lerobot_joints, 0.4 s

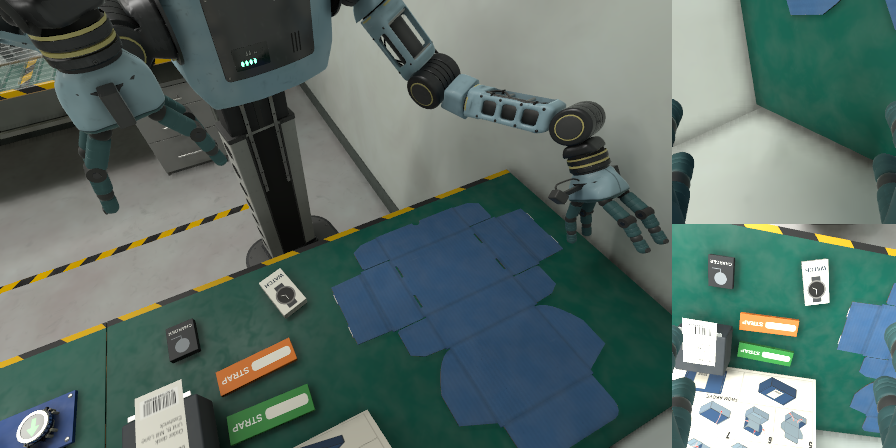R joints -11 123 35 121 128 -90 -46, 360 -263 401, 0 0 -100, 0 100 0, 112, tips 19 -66 131, 19 66 131, -19 66 131, -19 -66 131. L joints 37 20 -2 65 29 -55 -23, 711 356 148, 74 -8 -67, -65 21 -73, 112, tips 19 66 131, 19 -66 131, -19 -66 131, -19 66 131. Torso joints 761. Base. Camera 724 -239 659, -53 31 -79, 56 83 -5
{"right_j1.pos": -10.7, "right_j2.pos": 122.6, "right_j3.pos": 34.6, "right_j4.pos": 120.7, "right_j5.pos": 128.2, "right_j6.pos": -90.1, "right_j7.pos": -46.1, "right_grip.pos": 100, "right_thumb_x.pos": 18.6, "right_thumb_y.pos": -65.9, "right_thumb_z.pos": 131.1, "right_index_x.pos": 18.6, "right_index_y.pos": 65.7, "right_index_z.pos": 131.2, "right_middle_x.pos": -18.6, "right_middle_y.pos": 65.7, "right_middle_z.pos": 131.2, "right_ring_x.pos": -18.6, "right_ring_y.pos": -65.7, "right_ring_z.pos": 131.2, "left_j1.pos": 36.6, "left_j2.pos": 20.1, "left_j3.pos": -2.1, "left_j4.pos": 65.0, "left_j5.pos": 29.1, "left_j6.pos": -55.5, "left_j7.pos": -23.0, "left_grip.pos": 100, "left_thumb_x.pos": 18.6, "left_thumb_y.pos": 66.0, "left_thumb_z.pos": 131.1, "left_index_x.pos": 18.6, "left_index_y.pos": -66.1, "left_index_z.pos": 131.0, "left_middle_x.pos": -18.6, "left_middle_y.pos": -66.1, "left_middle_z.pos": 131.0, "left_ring_x.pos": -18.6, "left_ring_y.pos": 66.0, "left_ring_z.pos": 131.1, "t1.pos": 761.1, "forward.pos": 0.0, "left.pos": 0.0, "turn_left.pos": 0.0}

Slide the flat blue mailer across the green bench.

{"right_j1.pos": -10.7, "right_j2.pos": 122.6, "right_j3.pos": 34.6, "right_j4.pos": 120.7, "right_j5.pos": 128.2, "right_j6.pos": -90.1, "right_j7.pos": -46.2, "right_grip.pos": 100, "right_thumb_x.pos": 18.6, "right_thumb_y.pos": -65.8, "right_thumb_z.pos": 131.2, "right_index_x.pos": 18.6, "right_index_y.pos": 65.7, "right_index_z.pos": 131.2, "right_middle_x.pos": -18.6, "right_middle_y.pos": 65.7, "right_middle_z.pos": 131.2, "right_ring_x.pos": -18.6, "right_ring_y.pos": -65.7, "right_ring_z.pos": 131.2, "left_j1.pos": 36.4, "left_j2.pos": 19.0, "left_j3.pos": 0.4, "left_j4.pos": 63.6, "left_j5.pos": 30.5, "left_j6.pos": -59.7, "left_j7.pos": -22.0, "left_grip.pos": 100, "left_thumb_x.pos": 18.6, "left_thumb_y.pos": 66.1, "left_thumb_z.pos": 131.0, "left_index_x.pos": 18.6, "left_index_y.pos": -66.1, "left_index_z.pos": 131.0, "left_middle_x.pos": -18.6, "left_middle_y.pos": -66.1, "left_middle_z.pos": 131.0, "left_ring_x.pos": -18.6, "left_ring_y.pos": 66.1, "left_ring_z.pos": 131.0, "t1.pos": 761.1, "forward.pos": 0.0, "left.pos": 0.0, "turn_left.pos": 0.0}
